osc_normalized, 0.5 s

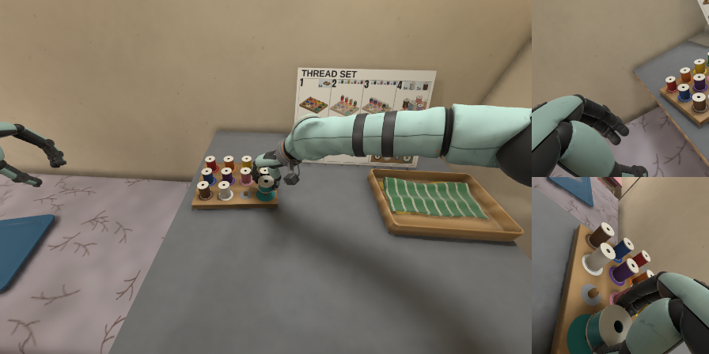R 610 2 69, 5 0 -100, 53 85 3, 37, tips 13 13 104, 18 63 105, 4 62 105. L 477 367 231, 0 -33 -94, -100 -3 1, 36, tips 13 -15 104, 18 -64 105, 3 -64 105. Base. Head 0 28. Camera 224 1 455, 73 0 -69, 0 -100 0

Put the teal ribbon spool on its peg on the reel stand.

[-0.003, 0.005, -0.082, 0.000, 0.000, 0.000, 0.44, 0.000, 0.000, 0.000, 0.000, 0.000, 0.000, 0.000, 0.000, 0.000, 0.000, 0.000, 0.000, 0.000, 0.000, 0.000, 0.09, 0.000, 0.000, 0.000, 0.000, 0.000, 0.000, 0.000, 0.000, 0.000, 0.000, 0.000, 0.000, 0.000, 0.000]
